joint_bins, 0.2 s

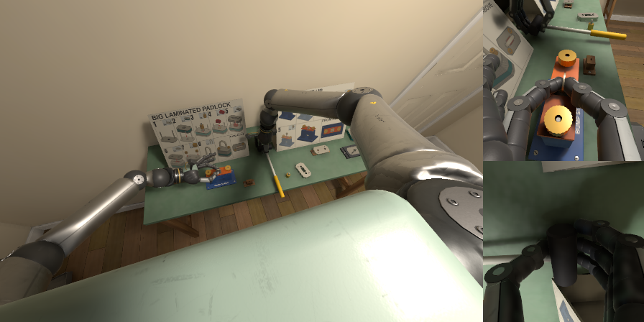R joints 73 35 -100 70 -65 -7 126, 589 -275 885, 3 0 -100, 100 -4 3, 26, tips 0 -23 145, 23 21 146, 0 21 146, -23 21 146. L joints 33 40 -62 88 -36 22 115, 482 -7 952, 6 -94 -34, -100 -5 -3, 0, tips 0 8 144, 23 -77 145, 0 -5 147, -23 -77 145. Torso joints 889. Base. Head -16 58. Camera 122 -20 1600, 50 -15 -85, -28 -96 0

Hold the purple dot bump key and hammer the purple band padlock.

132 131 131 135 122 128 131 23 128 128 128 128 128 128 128 128 128 128 128 128 128 128 128 128 128 128 128 0 128 128 128 128 128 128 128 128 128 128 128 128 128 128 128 128 128 128
